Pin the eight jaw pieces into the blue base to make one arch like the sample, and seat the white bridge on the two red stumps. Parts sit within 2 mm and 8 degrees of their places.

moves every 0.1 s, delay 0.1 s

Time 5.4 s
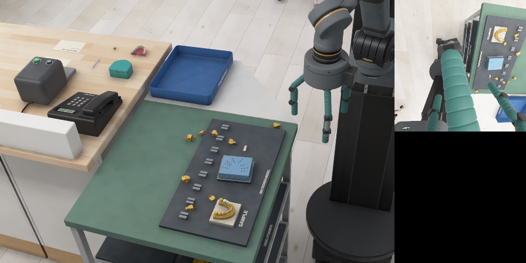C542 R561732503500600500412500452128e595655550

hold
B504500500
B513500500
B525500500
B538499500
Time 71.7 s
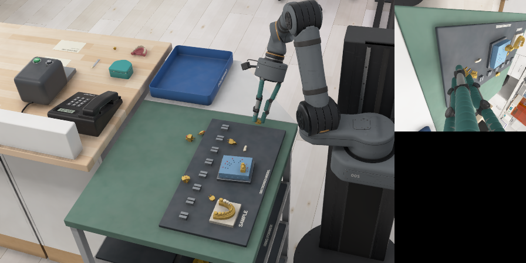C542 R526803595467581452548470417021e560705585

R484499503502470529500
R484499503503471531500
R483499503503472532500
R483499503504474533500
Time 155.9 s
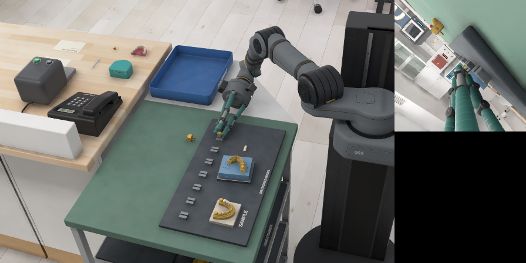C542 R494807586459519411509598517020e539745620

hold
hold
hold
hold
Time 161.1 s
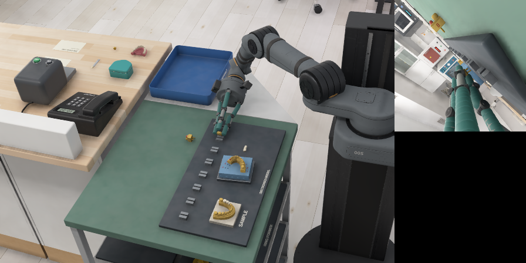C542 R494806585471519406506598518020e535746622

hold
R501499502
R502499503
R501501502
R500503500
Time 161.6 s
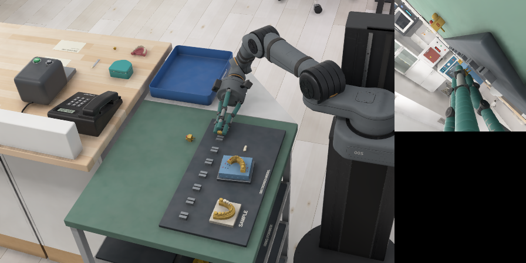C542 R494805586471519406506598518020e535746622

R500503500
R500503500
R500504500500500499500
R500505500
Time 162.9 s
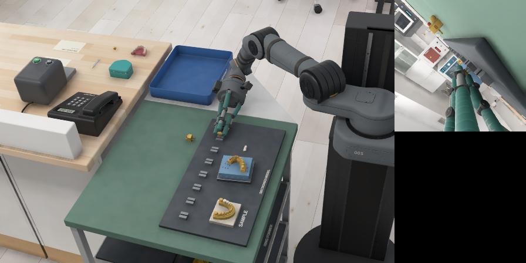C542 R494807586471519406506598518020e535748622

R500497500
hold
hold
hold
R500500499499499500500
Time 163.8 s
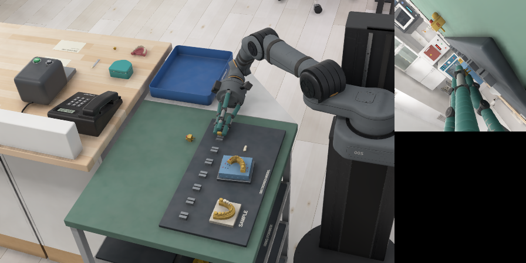C542 R494806585472516405503599516020e535749622

R499503499
R499503500
R500503500
R500502500
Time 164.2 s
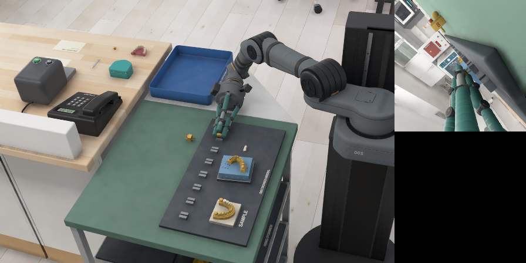C542 R494807584473514405500599514020e534752622

R500503501
R500502501
R501501501
R501501502
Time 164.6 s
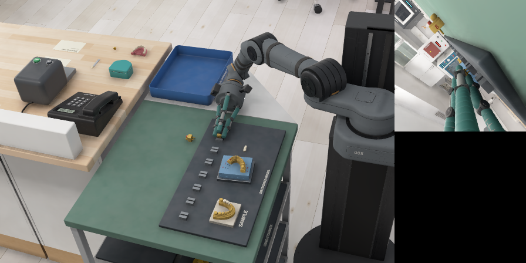C542 R494808585473514405500599514020e534753623

R501501503
hold
hold
hold
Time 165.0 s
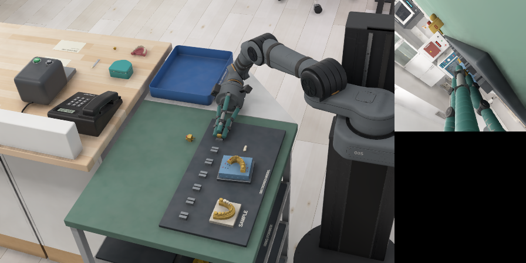C542 R494808585473514405500599514020e535754623

hold
R500500500500500500500
hold
hold
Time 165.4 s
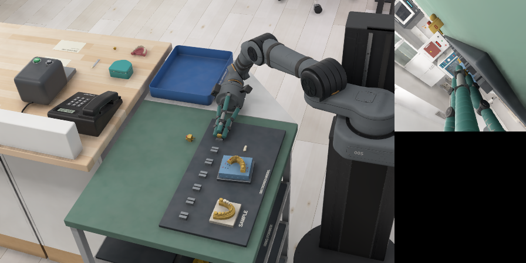C542 R494808585473513405500599514020e535754623

hold
R500500501500500500509
R500500502
R501501503
R501501502501500500500e501502497
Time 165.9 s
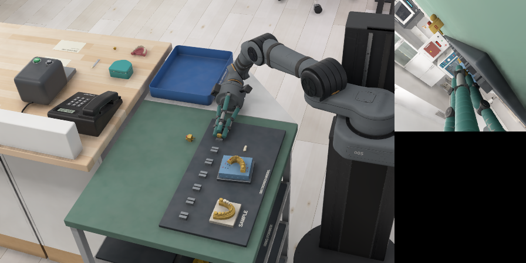C542 R494808585473513405500599514020e535754623

R501501501e501501495
R500501500
hold
R500501501
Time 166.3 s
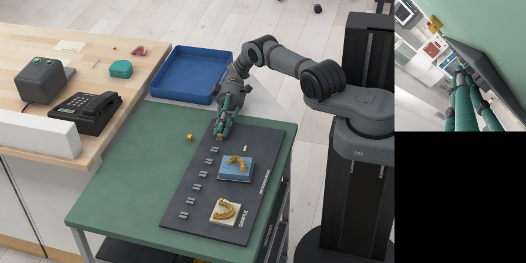C542 R494808586473514405500599515020e535755622

hold
hold
hold
R500500500500500500510
R500500500500500500506
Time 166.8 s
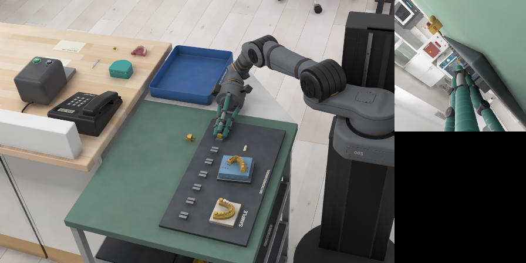C542 R494809586473514405500599515020e535755622

hold
hold
hold
hold
R500496500
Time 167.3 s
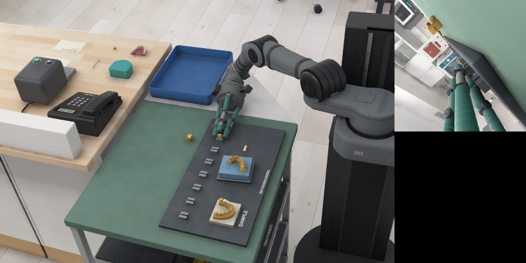C542 R494809586473514405500599515026e535755622

R500490500
R500487500505502493500
R501489501514504482500
R501493500521505476500
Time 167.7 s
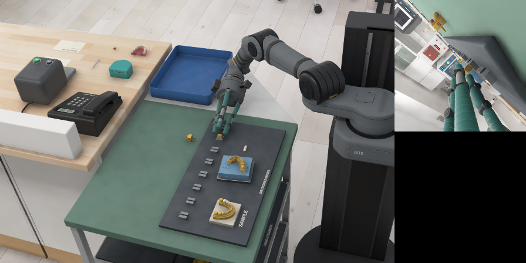C542 R494805586472522406509598520026e535748621

R500496500523507474500
R500498501523509474500
R500499501523511475500
R500500500524513477500
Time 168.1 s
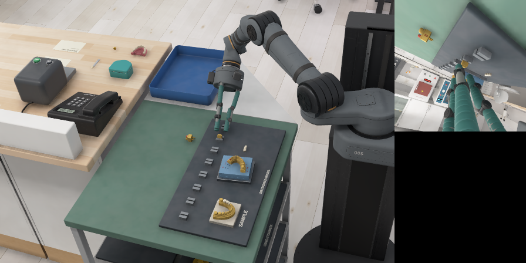C542 R494803586478561424548575546026e534723606

R500500500524515478500
R500500500525517480500
R500501500526518482500
R500501499526519484500
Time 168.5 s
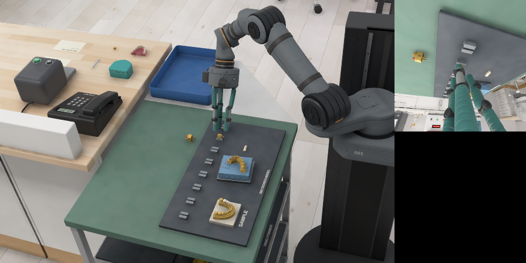C542 R494803586487589456579536550026e533706582

R499501499526520486500
R499502499524518490500
R499503499518513493500
R500503500511508496500
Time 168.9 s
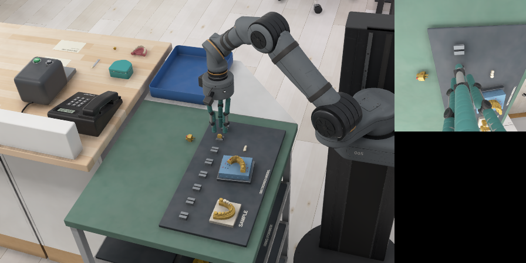C542 R494804586498600493594505533026e533699560

R500502501505503498500
hold
hold
hold
hold
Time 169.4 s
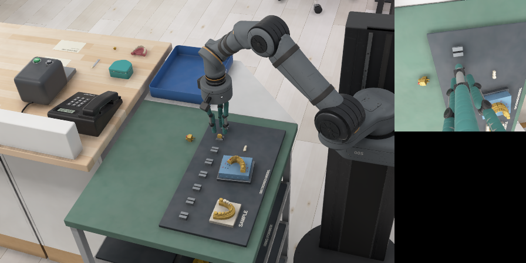C542 R494804586500600500596500528026e532699555

R500506500500501500500
R500512500500503500500
R500513500
R500509500
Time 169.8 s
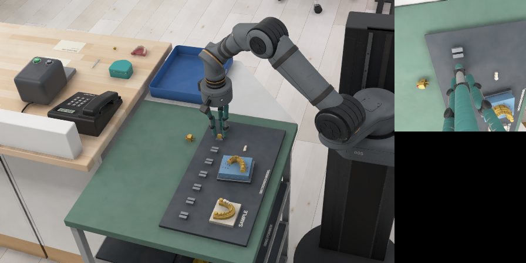C542 R494808586501600500597500526026e532700555

R500504500
hold
hold
R500500500500500500491
hold
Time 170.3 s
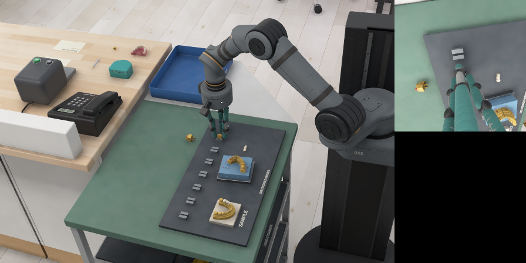C542 R494809586500600500597500526026e531702556

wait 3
R500500500500500500497
hold
hold
R500492500500500500493
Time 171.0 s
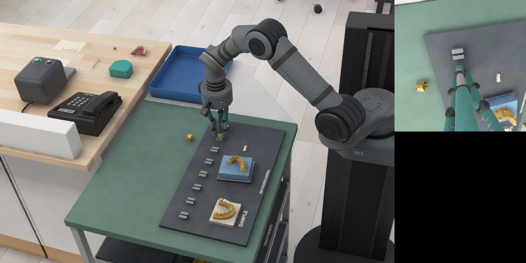C542 R494809586500600500597500526020e531702556

R500482499500498500500
R500472495500489500500
R501469489500479499500
R502477481501468499500
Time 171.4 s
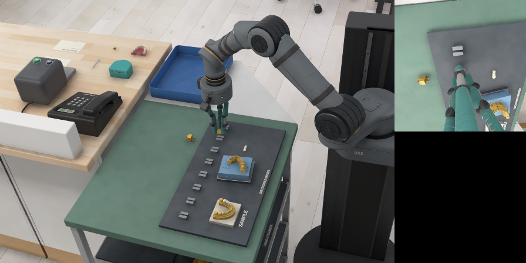C542 R494802585500600500594500533020e533697553

R502488476501459498500
R502495475500455498500
R502498476500454497500
R502499476500455497500
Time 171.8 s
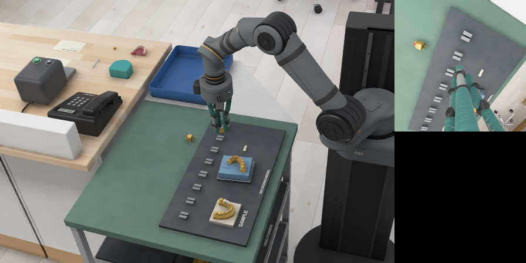C542 R495795575501600502560498580020e536691546

R501498475500455498500
R502498475499455497500
R502497475499455497500
R502498476499455497500
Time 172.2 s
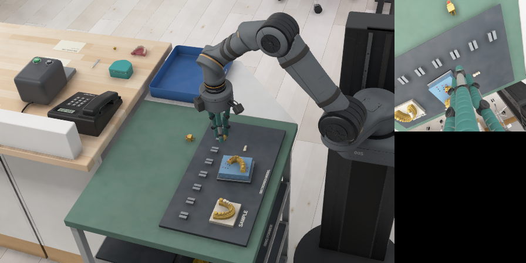C542 R495794565503600504495497600020e537688539

R502498476499455497500
R502498475499455496500
R502498475499455496500
R502498475499455496500e504498483
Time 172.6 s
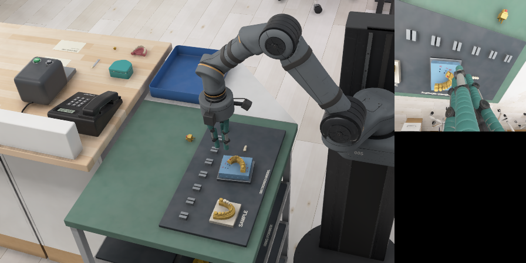C542 R496793554505600505432499573020e537686532

R502500476498456496500
R502509480498464497500
R501518486499474498500
R500518493499486499500
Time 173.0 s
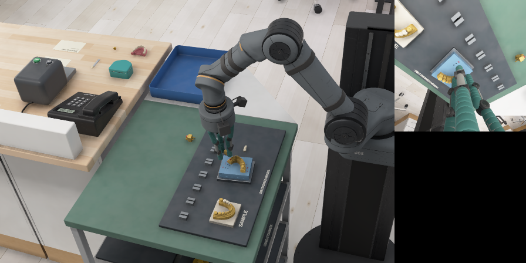C542 R497795544506600507402505519019e538686526

R500512497
R501506500500500500500
hold
R500500500500500500500
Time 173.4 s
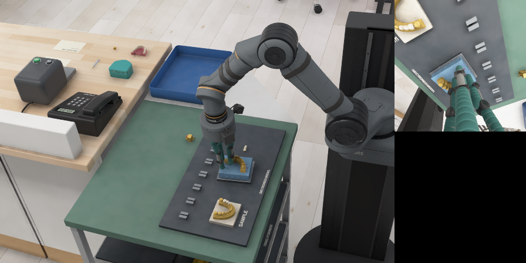C542 R497800542507600507400506506020e535688526

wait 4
R500500501
R501501502
R502502503501499500500
R503501503
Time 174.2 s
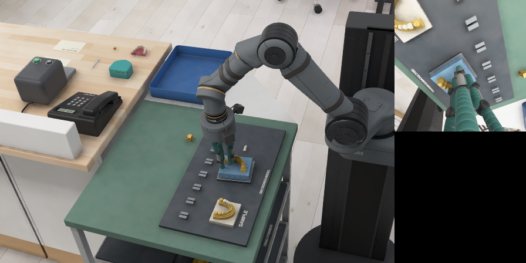C542 R497801542507600507400506506019e535688526

R502501502
R501502501
R501503501
R500503500
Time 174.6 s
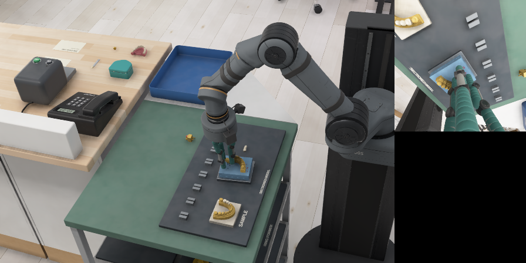C542 R498801543506599508400506505019e535688526

R500502500
R500503500
R500504500499500501500
R501504501497500502500
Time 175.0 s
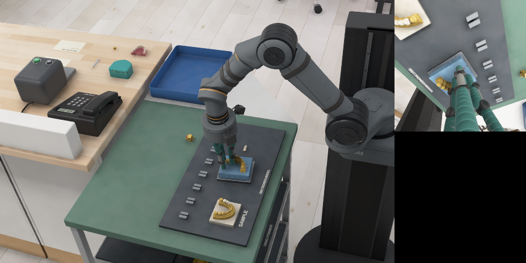C542 R498803543507599508400506505019e535689526

R501504501497500502500
R500504501498500502500
R500503501499500501500
hold
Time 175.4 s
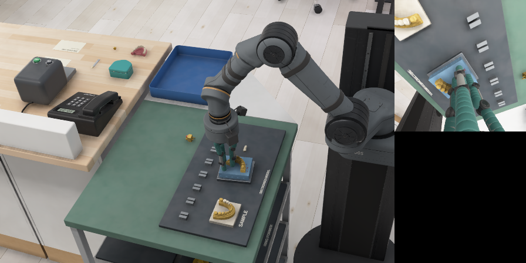C542 R498804543504600504400503505019e535689528

hold
R500501500500500500510
R500501500500500500506
hold
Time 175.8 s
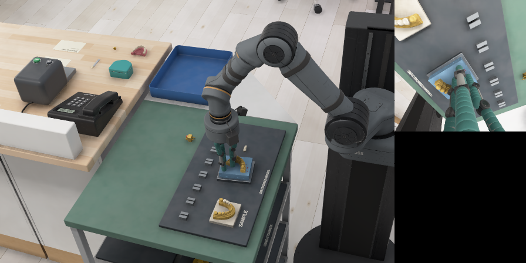C542 R498805543503600504400503505022e535689528

hold
R500498500
R500492500
R499486501500502500500
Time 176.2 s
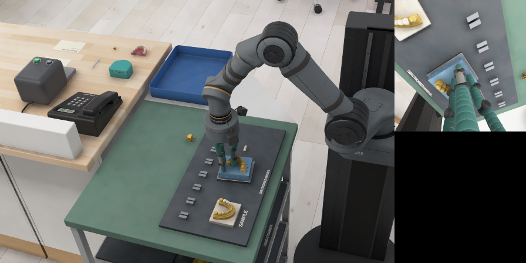C542 R498804543503600504400503505026e535688528

R495485506500513500500
R491486512500525500506
R487493517500535499500
R484500520500542499500
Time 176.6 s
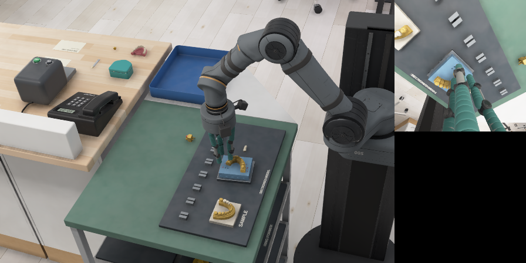C542 R495798547504600503405503531029e537687529

R483504521501545499500
R484503521501545499500
R484503521502545498500
R483503521502545498500
